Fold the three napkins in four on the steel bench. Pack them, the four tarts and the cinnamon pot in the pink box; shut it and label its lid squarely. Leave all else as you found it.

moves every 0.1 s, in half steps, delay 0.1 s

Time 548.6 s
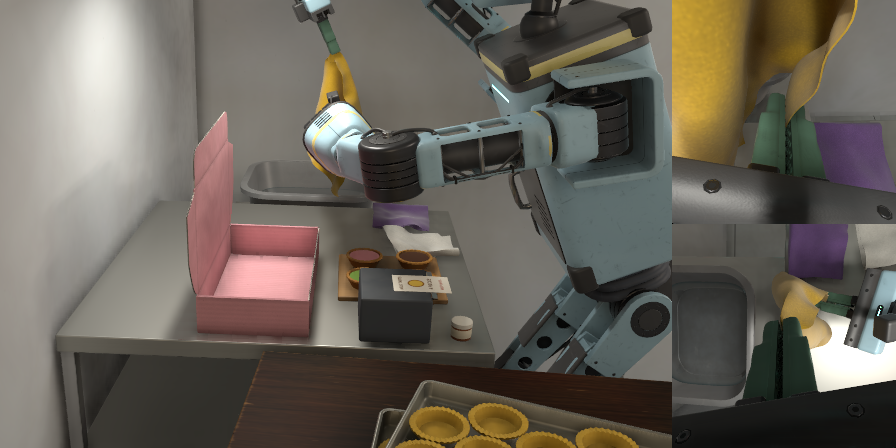C521 R497556659542591508517501401002e541513692 L507610653524547585596500472002e518581533

R495504503499524504500 L485488464491498502500
R492506507499526504500e494518525 L483488464491496502500
R493502505501526504500e496518526 L483486464491496502500
R493506505501528504500 L484488462489496502500
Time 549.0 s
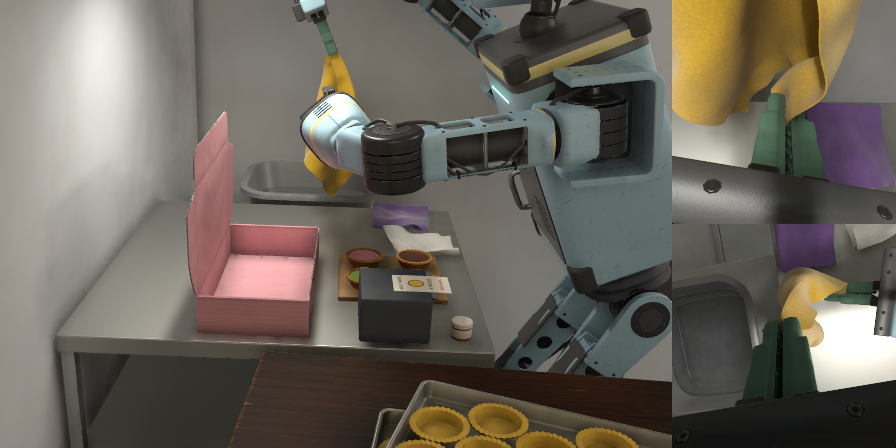C521 R496557660539592499496501400002e540518699 L503607645521553582597500475002e518574526

R493506503499528504500 L483486464489496502500
R493506503499528504500 L481484463489496502500
R491506502501528504500 L483484466489498502500
R491506502501528504500 L483484467491498502500e503470484
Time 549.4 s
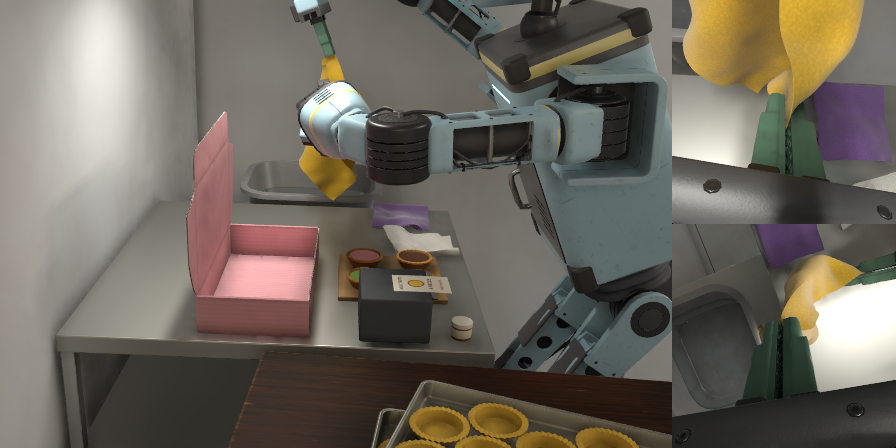C521 R494558661535593491475501403002e542518703 L499604637518560578598500478002e519569521

R491506502499526504500e504510519 L482486469491496502500
R491506502501526504500e502510519 L482486471489496502500
R491508504503526505500e505502513 L483486474487496501500
R489508502503526505500e506498510 L481482473487496503500
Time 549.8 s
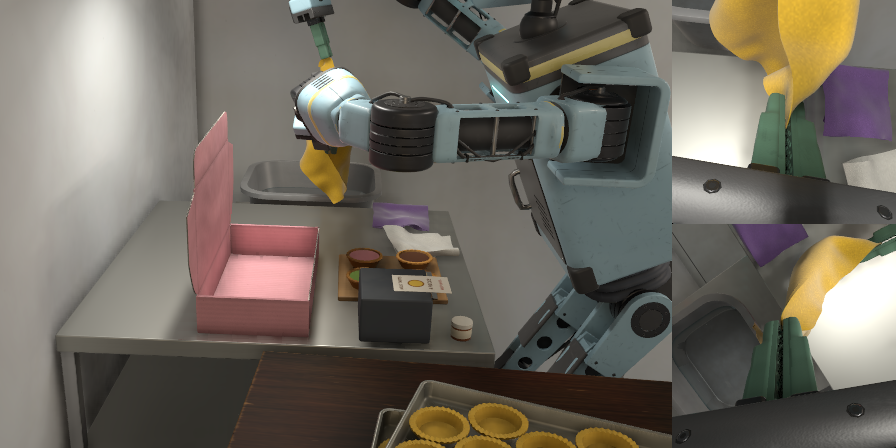C521 R493559661531594486458500409002e542520706 L496601631516565574598500480002e520564519

R489510504503526505500e501506513 L482484471487496503500
R487510503503526505500e499512514 L482480471485496501500
R487514503503526503500e499510512 L480482471485496501500
R487514503505528505500 L479482473485496503500
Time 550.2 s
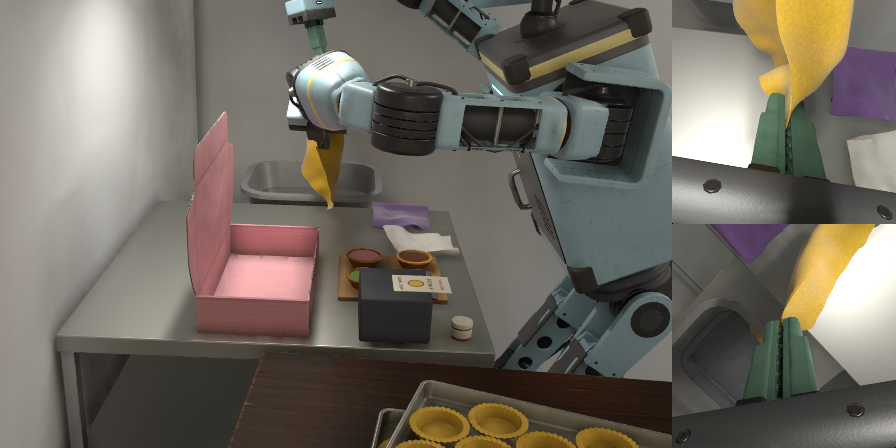C521 R490561662525595483441501419002e543521708 L492597625512572568598499483002e520558518

R487510501505528505500 L479480473485496503500
R487514501503528505500 L481482475485496503500
R485514503503526505500e497514512 L480480477485496503500
R485514503503526505500 L480480479485494501500
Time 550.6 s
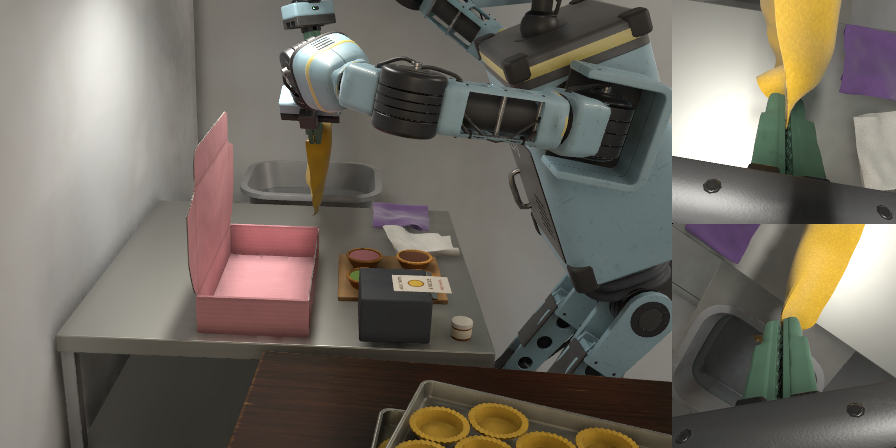C521 R487565662517597481424501435002e544522711 L487593618509580559599500486002e521551519

R485514503503526503500 L482482482485496501500
R485512501503526503500 L481480484485496503500
R485514501503524505500 L483482484485496503500
R485514501505524503500e495514505 L482482488487496501500
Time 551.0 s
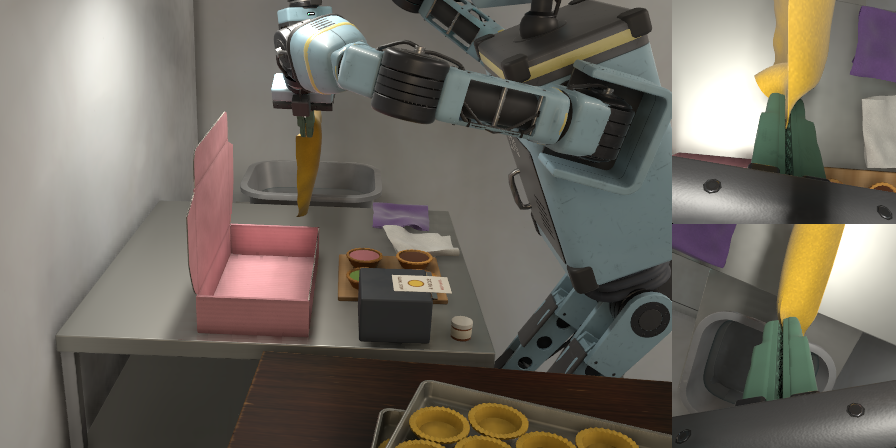C521 R484567663512597481414501449002e544523712 L483589615506586551599500489002e521547521

R485514501506524501500 L482484490487496501500
R483518502506524501500 L482482490485498501500
R484516500505524503500 L482480490485498501500
R485518501506524501500 L482480490485498501500
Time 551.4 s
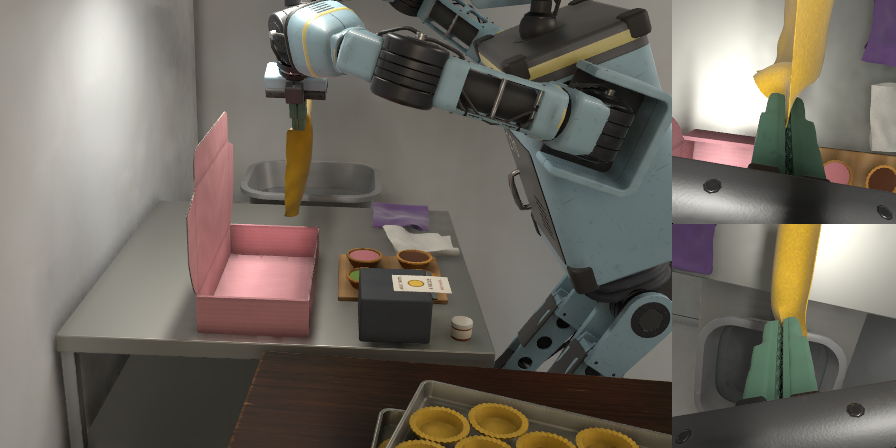C521 R480571663506598484405501468002e542525712 L479585612504591541600500491002e521541527

R485520501506526501500 L482482490485498501500
R483520502506526501500 L479482491485496501500
R483518502506524501500 L481482492487496501500
R484516500506522501500e497494487 L483484492487498501500e504478528
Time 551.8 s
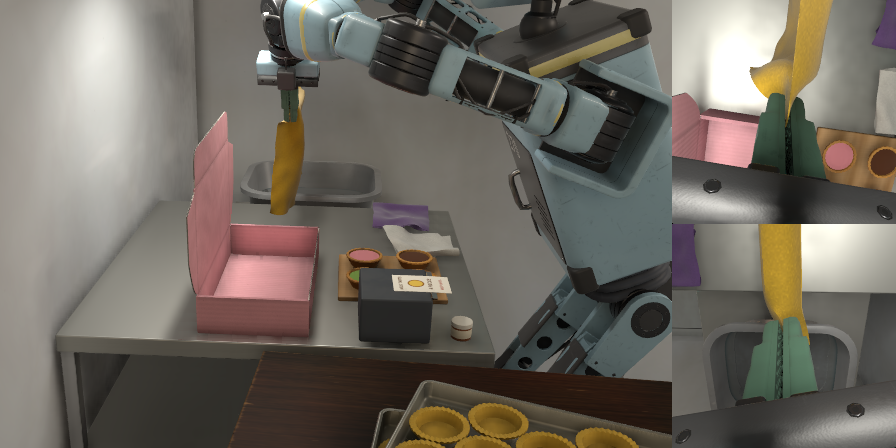C521 R478575663503599486401501484002e541525711 L475581610503595532600499493002e521539532

R485516501506518501500 L483484492489498502500
R489512502504516501500 L487484493489498502500
R489514502504514501500 L489488494492498500500
R491510504504512501500 L491490496494498501500
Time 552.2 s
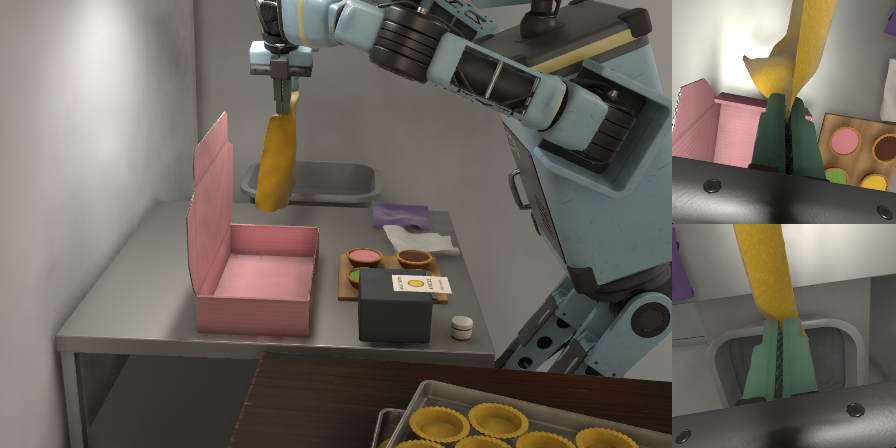C521 R474578663501599489400501498002e540525708 L472578609502597524600500494002e522535538

R495508503504508501500 L493494496496498501500
R497504503 L497496495
hold
hold
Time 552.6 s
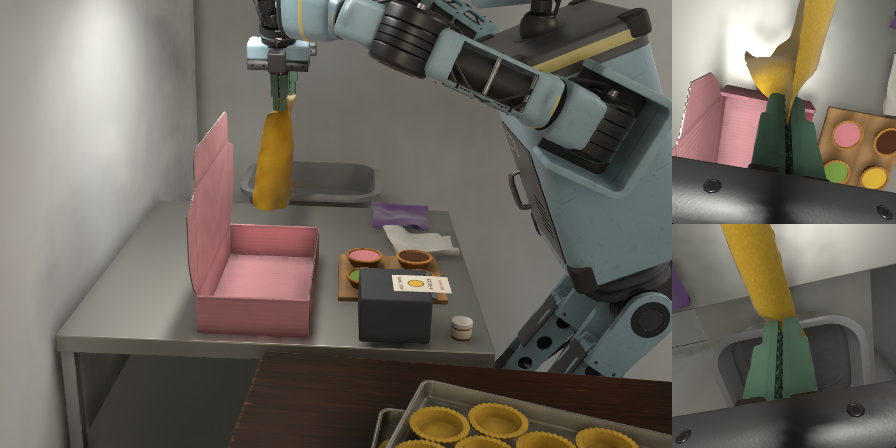C521 R473580663500600491400500505002e539525707 L471576609501598521600500495002e522534541

hold
hold
hold
hold
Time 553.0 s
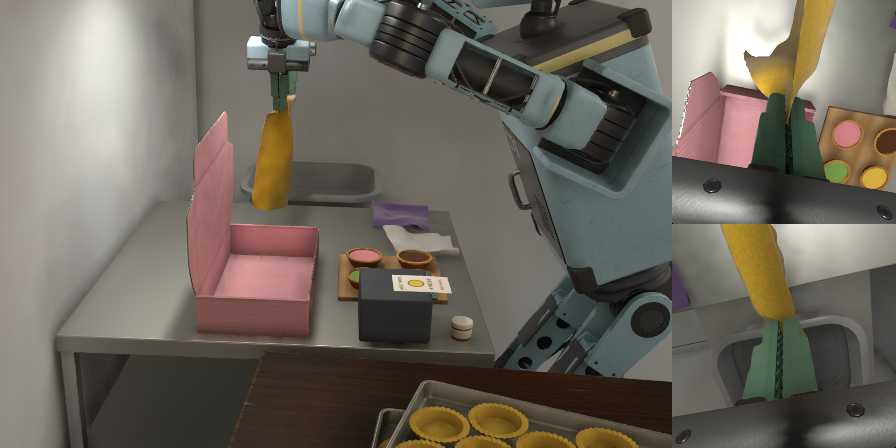C521 R473580663500600491400500505002e539525707 L471576609501598521600500495002e522534541

hold
hold
hold
L498502498496498499500
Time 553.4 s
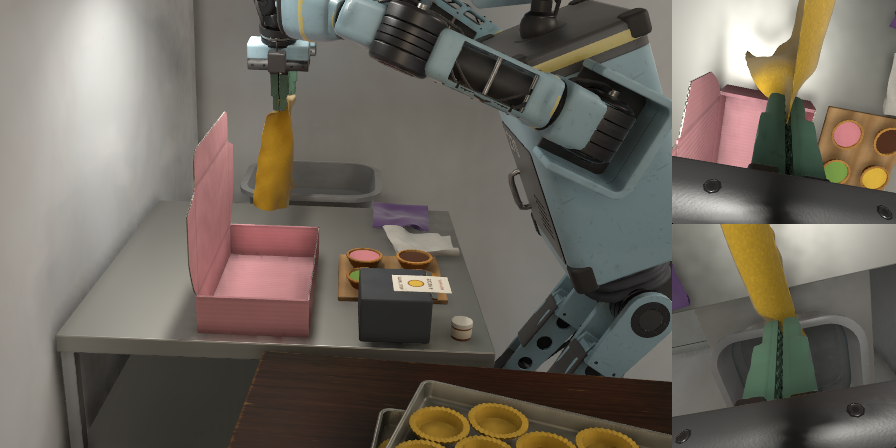C521 R473580663500600491400500505002e539525707 L471576609501598521600500495002e522534541

R501502504 L498502498492496500500
R501504504 L498502498490496500500
R499504504 L498504498485494501500
R500504502 L498506498484492500500
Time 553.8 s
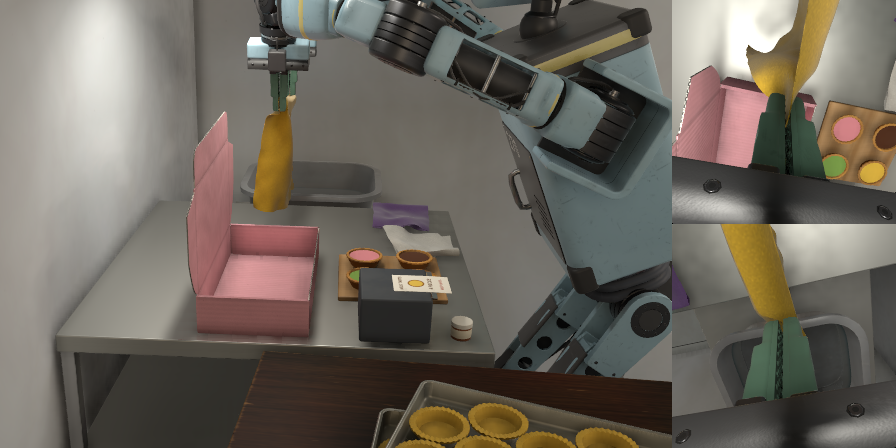C521 R473580663500600491400500505002e539525708 L470577609501599514600500497002e522533544

R502506502 L500506500482492500500
R502506502500500500500 L500506500480492500500
R500506502 L500504500480492500500
R500506502 L500504500480492500500
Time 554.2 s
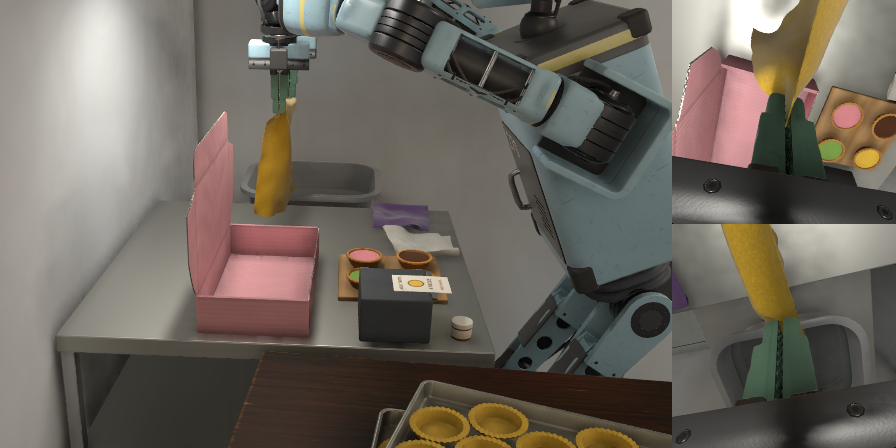C521 R473581663500600491400500505002e539526708 L470578609500600500600500503002e523533551

R500506500 L500506500480492500500
R500506500 L500506500482494500500
R500506500 L500504502484494500500
L500504502484494500500
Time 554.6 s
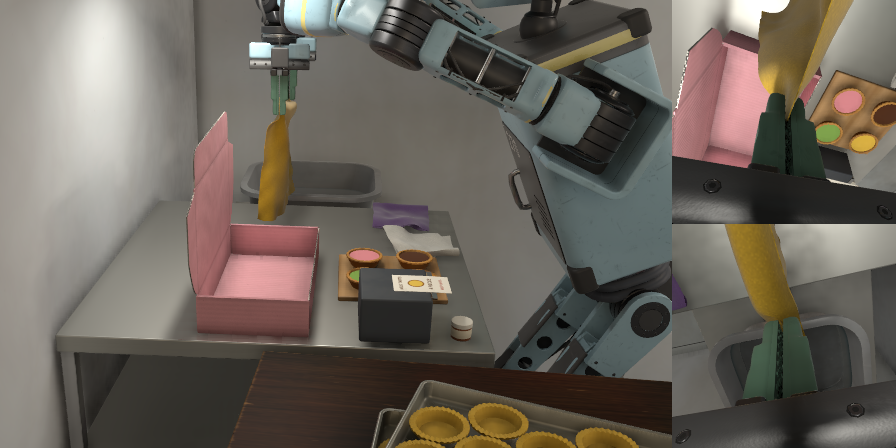C521 R473583663500600491400500505002e539527708 L470579609501599485600501509002e524534562

R500504500 L502504500485494501500
L502502500490496500500
L500500500492498500500
hold
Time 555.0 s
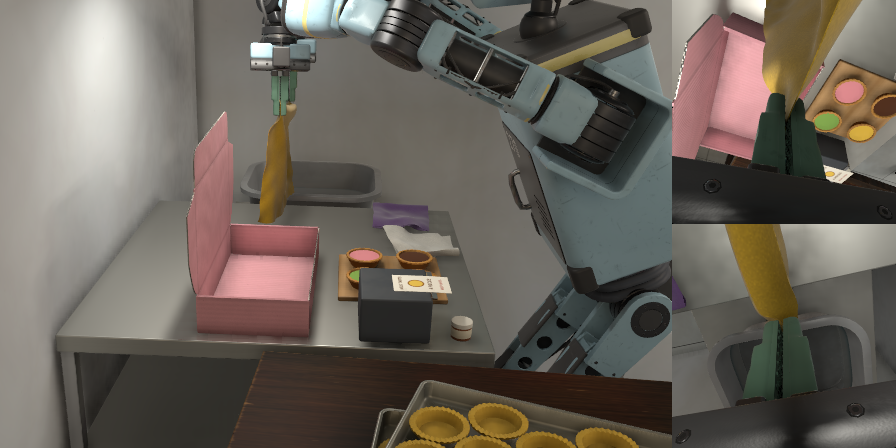C521 R473583663500600491400500505002e539527708 L470579609501597476599502512002e525535568

hold
hold
hold
hold
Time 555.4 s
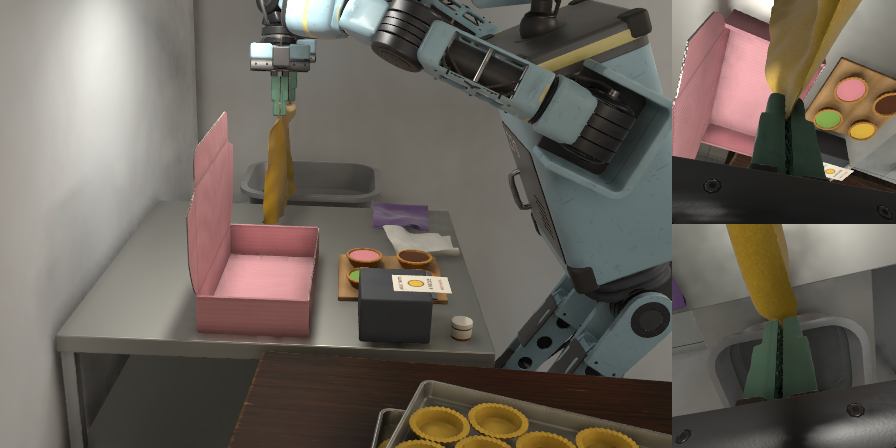C521 R473583663500600491400500505002e539527708 L470580609501597475599502512002e525535568

hold
hold
hold
hold
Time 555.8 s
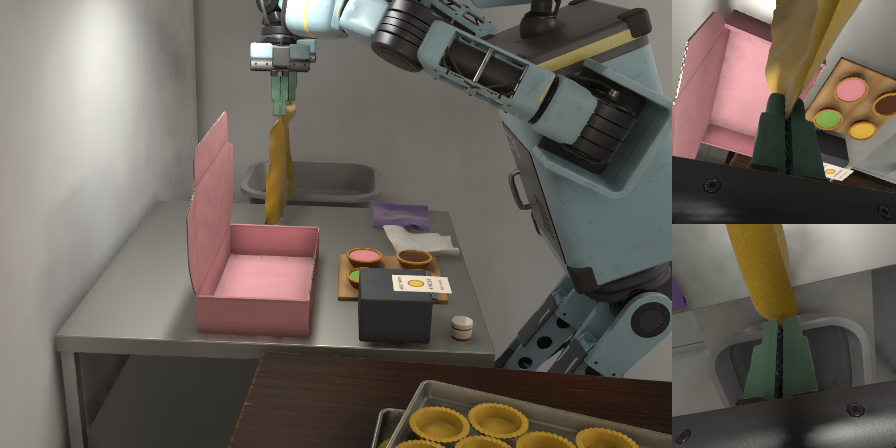C521 R473583663500600491400500505002e539527708 L470580609501597475599502512002e525535568

hold
hold
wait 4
Le495512495
hold
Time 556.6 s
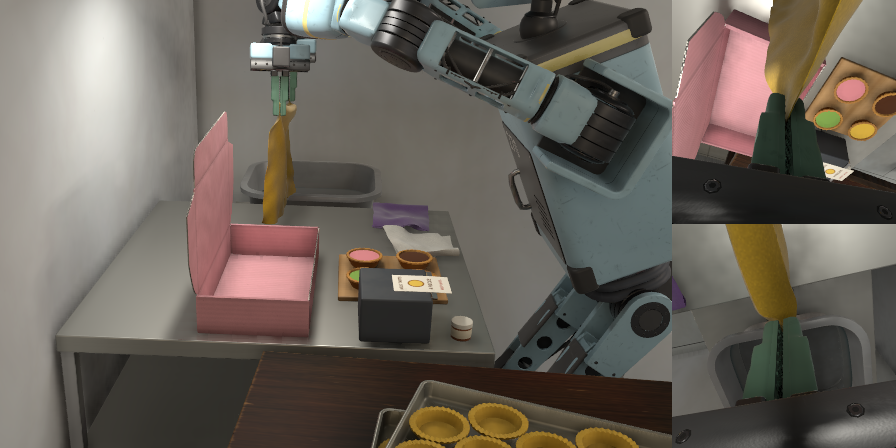C521 R473583663500600491400500505002e539527708 L470579609501597475599503512002e524536568

L500502500e491520496
R500502500 L500500500e491522496
R494504501 L494504499
R488506499 L488506499
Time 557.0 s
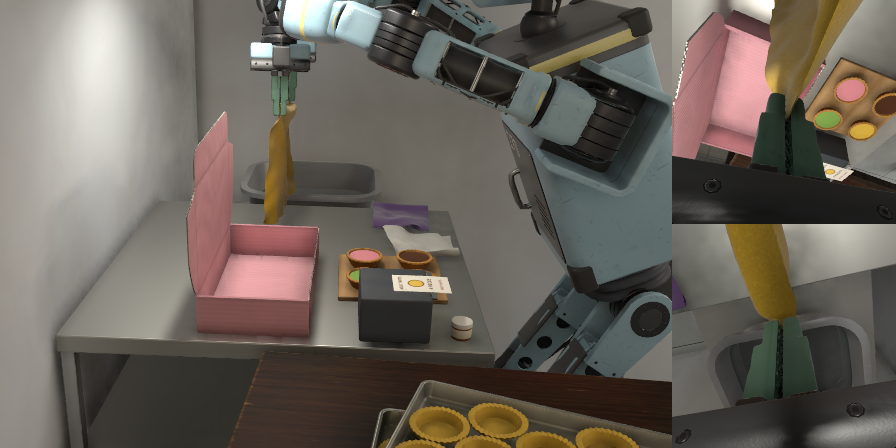C521 R473584663500600491400500505002e539527708 L470580609501597476599502512002e523540567

R484506499 L485504501
R482510500 L485508501
R482512500e491504486 L486510499
R484512500 L488510499
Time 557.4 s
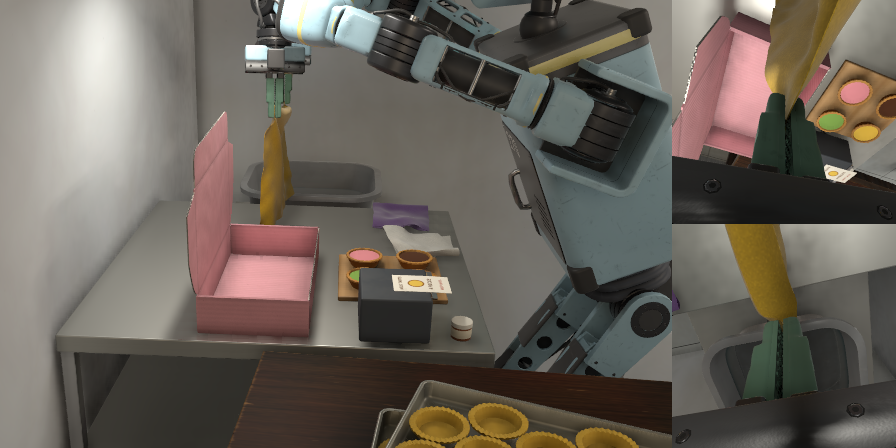C521 R470585663500600491400500505002e537529706 L468581609501597476599502512002e523541571

R487512501 L490510498
R494514501 L494512499
R498514500 L498512500502502500500
R502514500 L504512499504504499500
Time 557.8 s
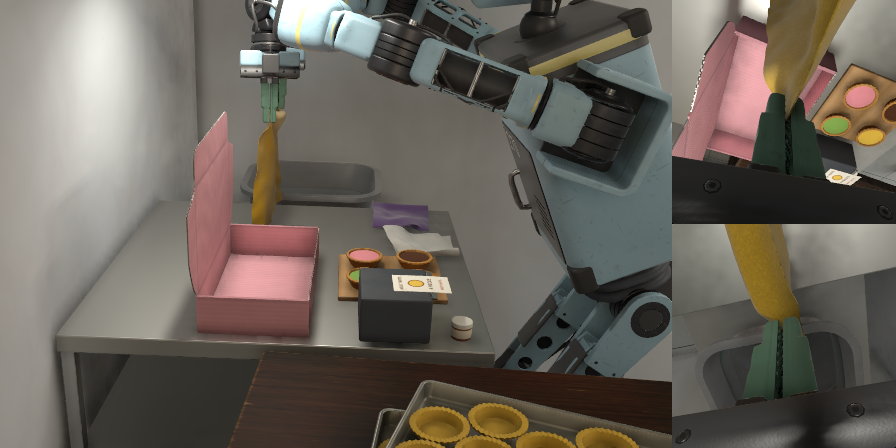C521 R467588663500600491400500505002e535530705 L466583609501597476599502512002e523543573

R506514501 L509514498504506499500e491492465
R508516500 L513518499506508499500
R511518498 L516518500506508499500
R515518499 L518518500507508497500
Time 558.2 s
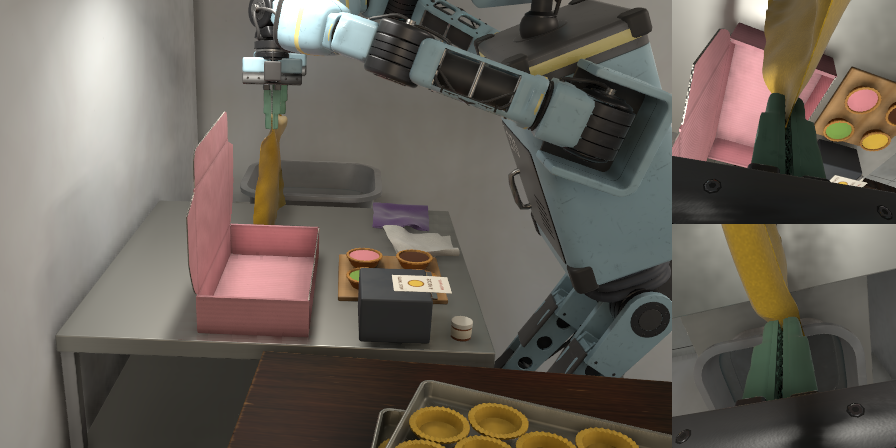C521 R468591663500600491400500505002e535531706 L468587608500598479600502507002e521542563

R514516501 L518516500504506499500
R514516501 L521516498504504499500
R518518500 L523518499
R521518498 L523518499
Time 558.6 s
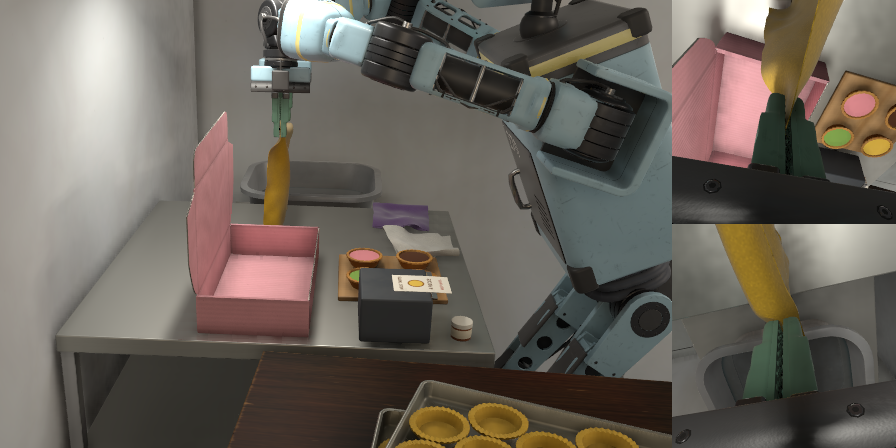C521 R471595663500600491400500505002e536531709 L471590609500598482600501503002e520543557

R525518499e511496515 L527518498
R529518500 L531518499
R533518499e511506523 L533518499
R535518499e510516529 L533518499
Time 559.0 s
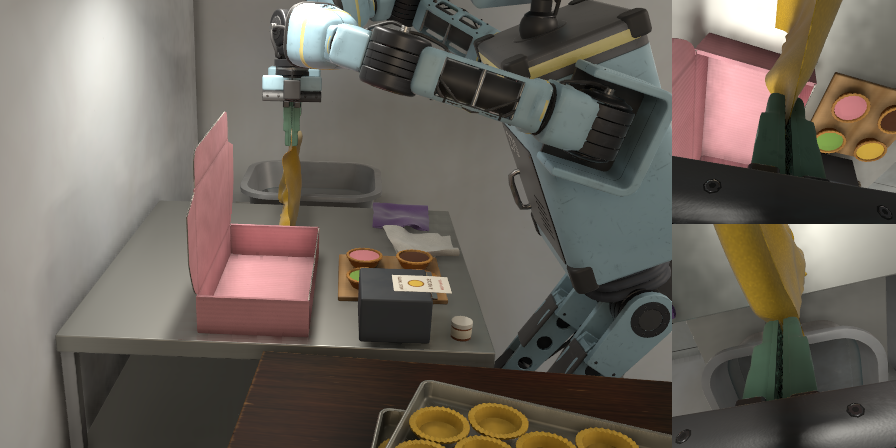C521 R477599663500600491400500505002e539532713 L478595608500599483600501502002e519544551

R537520500 L535518498
R537520500 L535520498e500496480
R535520498 L535520498
R535520498 L535520498
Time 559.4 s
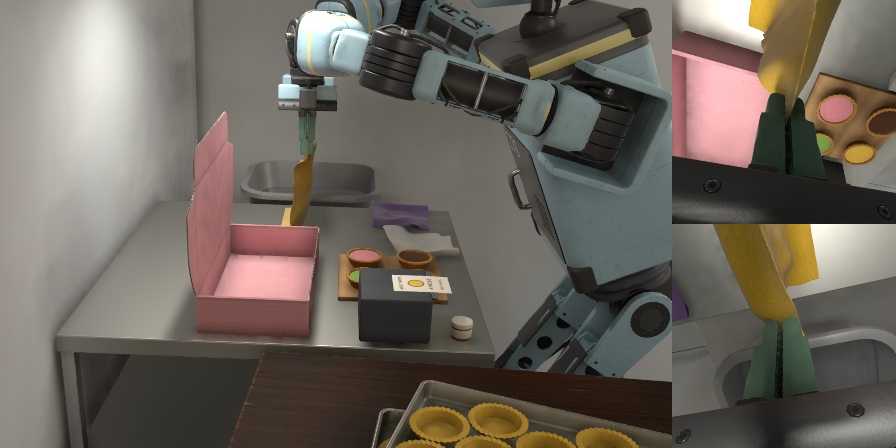C521 R484603663500600491400500505002e541533718 L485599608500599483600501503002e518544547

R537522500 L535522499
R537522500 L535522499
R537522500 L537522498
R537524498 L539524498
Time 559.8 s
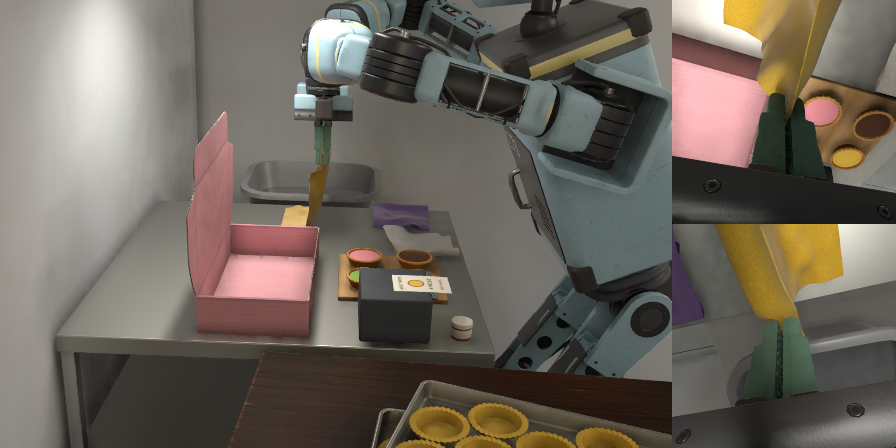C521 R492607662500600491400500505002e544534721 L492603607500599483600501502002e518545543

R537526498e508520520 L539526498
R537526500 L537526498
R537526500 L537526498
R537522498 L537524498e500498498
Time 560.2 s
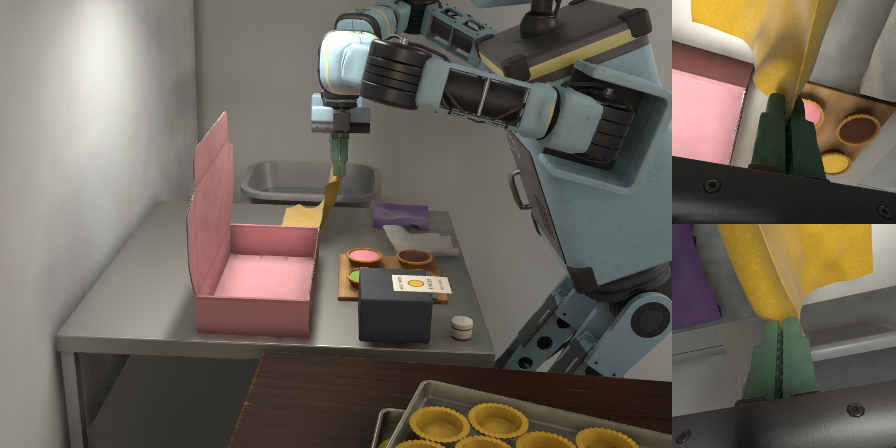C521 R501613662500600491400501505002e546537725 L501609607500599483600500503002e518547541

R537524498 L535522498e500500500
R535522499 L533520499
R533522499 L533522499500500500500
R533522499 L535522499
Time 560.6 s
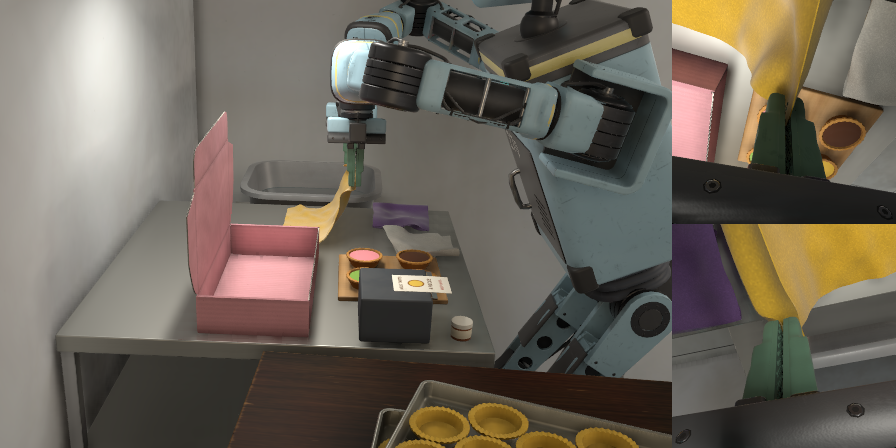C521 R509618661500600491400500505002e548539728 L510614607500599483600501503002e518549539

R535522499 L535522498
R535522499 L535522498e497520497
R533522499e504516511 L533520499e496520499
R531520499502500500500e503522513 L531520499
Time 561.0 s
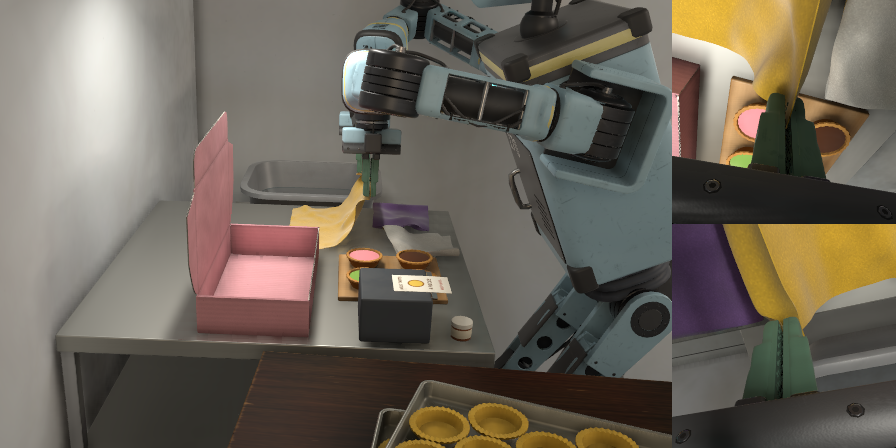C521 R516623661500600491400501505002e549540730 L516618606500599483600501502002e517551539

R529516500e504518511 L529518498
R525514499500500500500 L525514499
R517510498 L518508500
R513510499 L513508499
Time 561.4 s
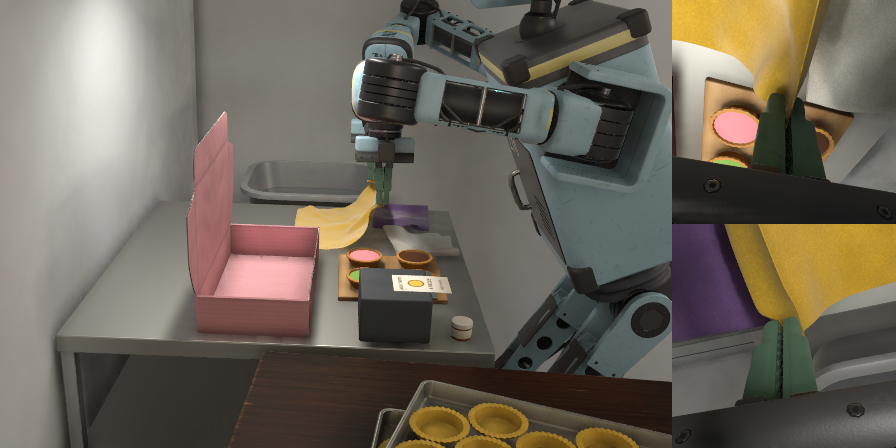C521 R522626661500600491400500505002e550544732 L522622606500599483600501503002e517553539

R506504501
L502502500
hold
hold
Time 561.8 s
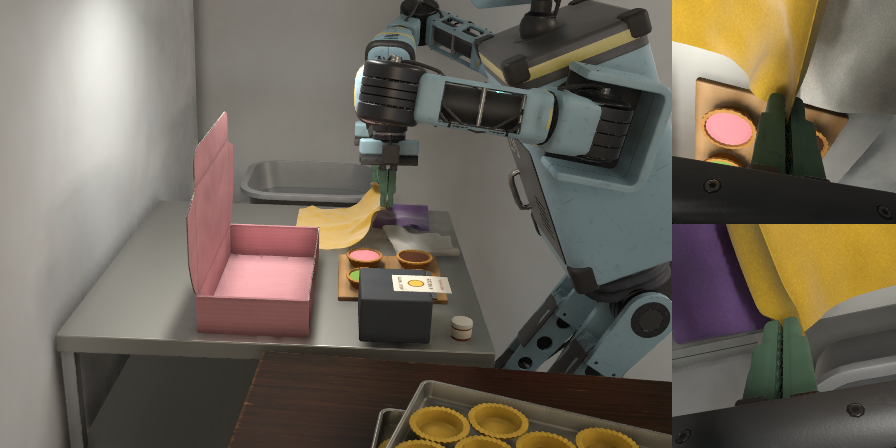C521 R524627661500600491400500505002e550545733 L524623606500599483600500503002e517554539

hold
hold
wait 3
R494498499 L492496498500502500500
R488496499 L484492499500502498500
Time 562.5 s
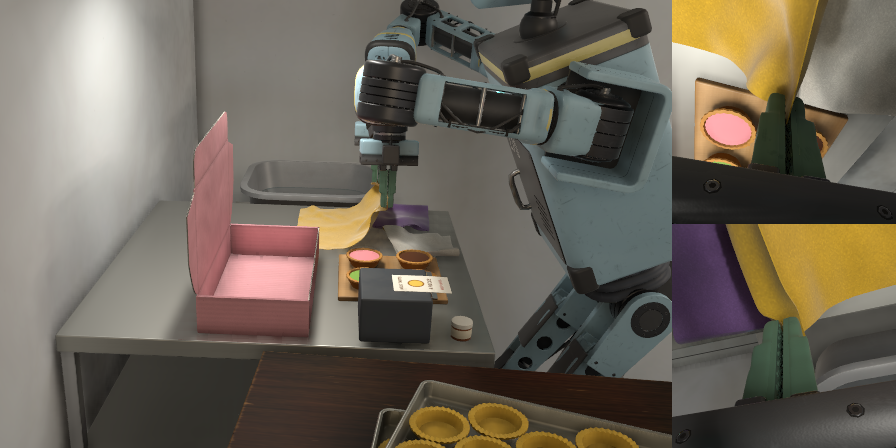C521 R523627661500600491400500505002e550545732 L524623606500599483600500502002e517554539

R482494500 L478490499501502496500
R476494499 L474490498501502496500
R474494498 L468490497501502496500
R474494498 L466492499501502494500
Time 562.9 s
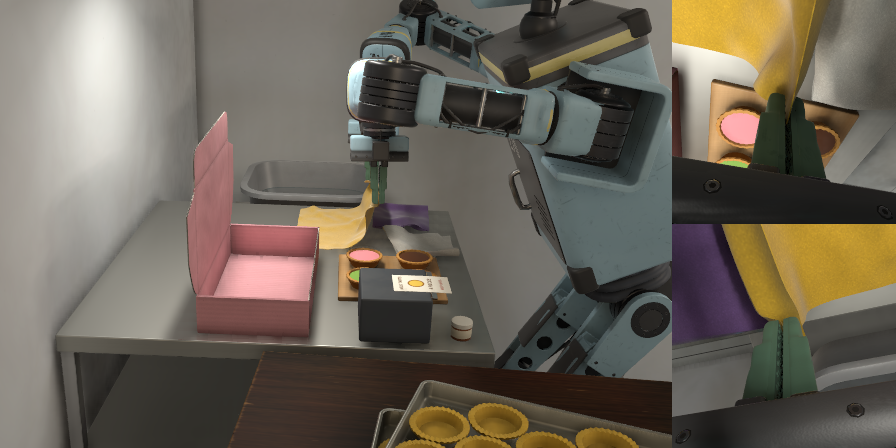C521 R519626660500600491400500505002e548544731 L518621606503599484600497500002e517554538

R472496498 L466494499501502494500
R472498498 L466496499501502494500
R471500500 L466500499501502494500
R471502500502500500500 L466504499501502494500
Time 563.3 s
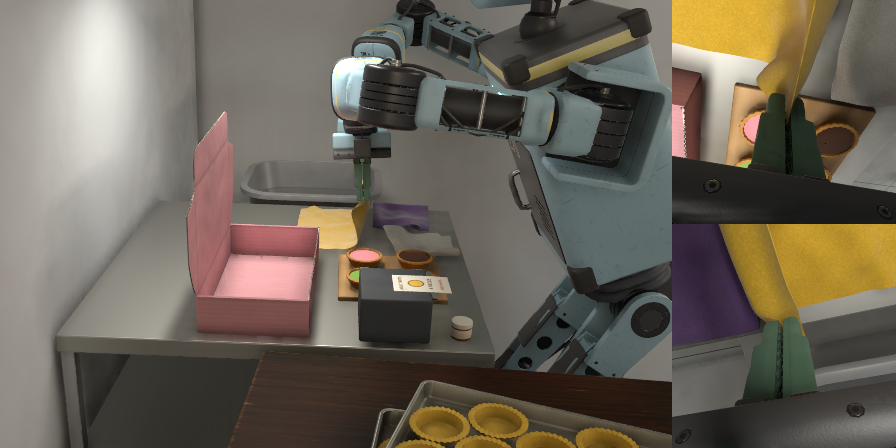C521 R513625660500600491400500505002e547545730 L511620606507599484600493499002e517555537

R472508498e485496482 L466508499503504495500e499506504
R472512498504500501500 L464512498503504495500
R471512500504500501500 L464514498503502495500
R471514500 L466518499502502492500
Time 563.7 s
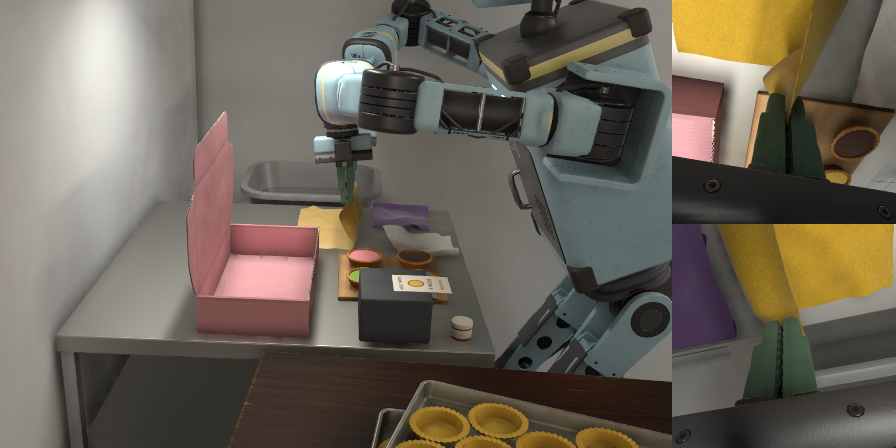C521 R507627660500600493400500505002e544544726 L504622605511598486599489496002e516557538

R473514500502500500500 L466518499501502494500
R476516499 L467518499501502494500
R476516499502500500500 L469520499503500497500
R476518499 L471522500503500497500
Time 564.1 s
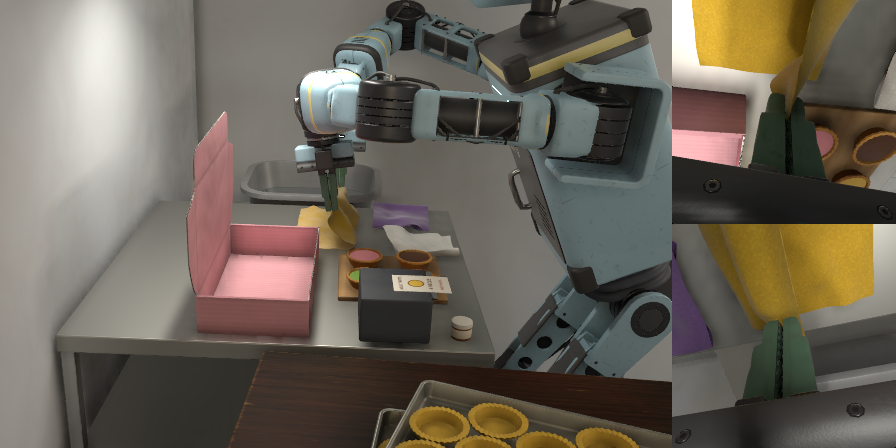C521 R501630660500600494400500505002e540546723 L496626605516598487599484495002e516561540

R478520499 L472526498501500496500
R480522500 L471528500501500496500
R479522502 L473530500501500496500
R481522502 L476530499501500496500
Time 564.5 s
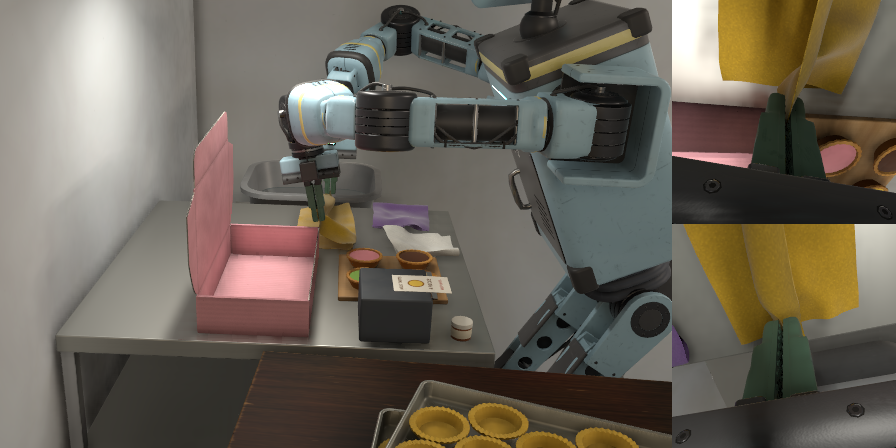C521 R497635659500600495400500505002e537549721 L490632605519597488598481495002e516565543

R485520501 L482526500
R490518500 L485524501e502508509
R492516500 L488520499e500506508
R494516501e493502492 L492520500e501508506
